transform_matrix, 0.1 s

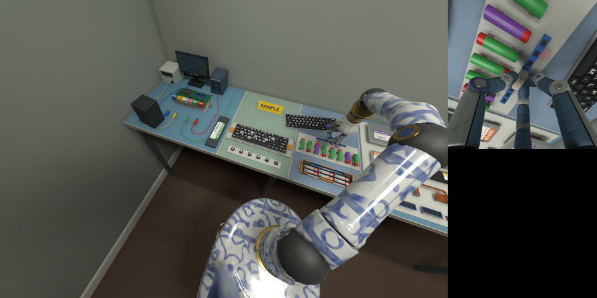R 620 -161 52, 0 -1 -100, 100 -1 0, 7, tips 0 -16 147, 7 6 146, -7 6 146. Camera 5 176 691, 49 19 -85, 36 -93 0
matrix: 0.007 1.000 -0.001 0.620 1.000 -0.007 -0.007 -0.161 -0.007 -0.001 -1.000 0.052; gripper: 0.007; thumb: 0.000 -0.016 0.147; index: 0.007 0.006 0.146; middle: -0.007 0.006 0.146

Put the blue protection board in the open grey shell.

matrix: 0.007 0.999 -0.032 0.566 1.000 -0.007 0.000 -0.162 -0.001 -0.032 -0.999 0.054; gripper: 0.000; thumb: 0.000 -0.006 0.143; index: 0.001 0.000 0.142; middle: -0.001 0.000 0.142
